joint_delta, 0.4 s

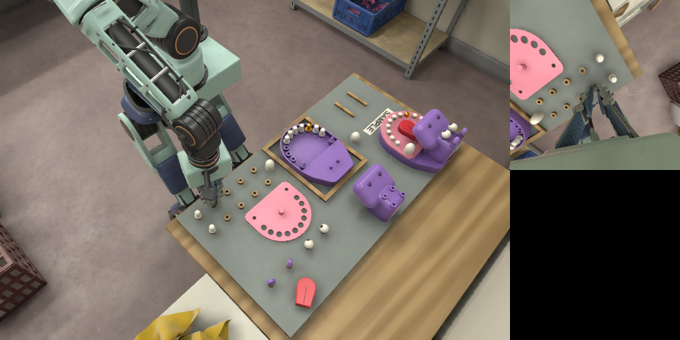R joints 87 36 72 123 -43 54 30, 370 -188 62, 0 0 -100, -34 -94 0, 11. Torso joints 308. Base. Camera 741 -418 865, -38 38 -85, 70 71 0

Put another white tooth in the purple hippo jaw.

R491446579519565521549489 B500500500
